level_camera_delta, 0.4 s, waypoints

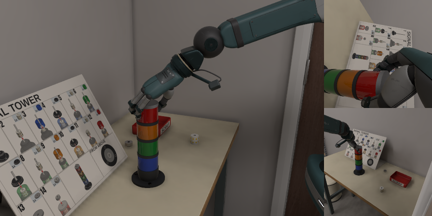R -37 296 803, -32 84 44, -81 0 -58, 52, tips 15 13 124, 24 80 125, 7 80 125. Camera 506, 0 34 94, 100 0 0

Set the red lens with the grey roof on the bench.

R500480500500500500485t501516498i499491499m500490498
